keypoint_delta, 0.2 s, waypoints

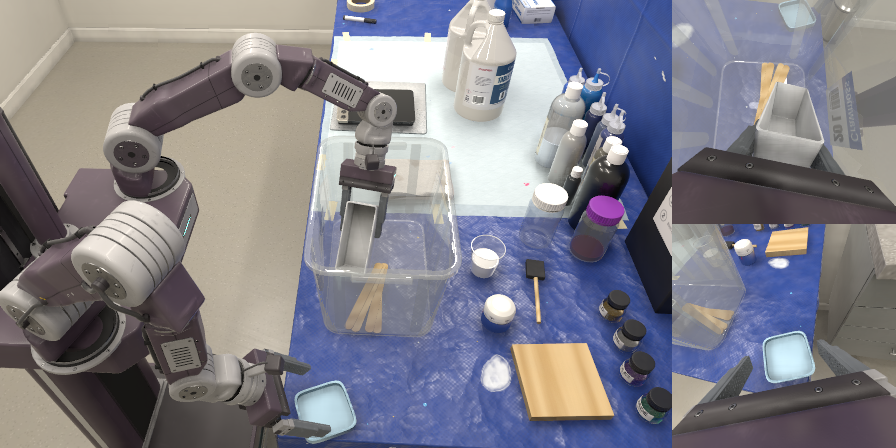R -61 887 422, 61 77 20, 31 0 -95, 110. L 38 843 793, -12 91 -41, -96 0 27, 66. Camera 1779, -1 72 69, 100 2 0

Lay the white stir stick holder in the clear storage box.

R500500500 L500516503505502505496502507
